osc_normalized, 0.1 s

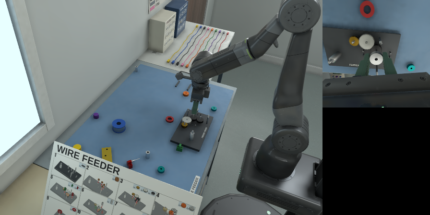R 426 -61 939, 0 0 -100, 18 -98 0, 28. Base. Camera 253 843 1688, 26 -72 -64, -92 -39 7

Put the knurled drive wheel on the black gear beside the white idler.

[0.000, 0.002, -0.018, 0.000, 0.000, 0.000, 0.68, 0.000, 0.000, 0.000]
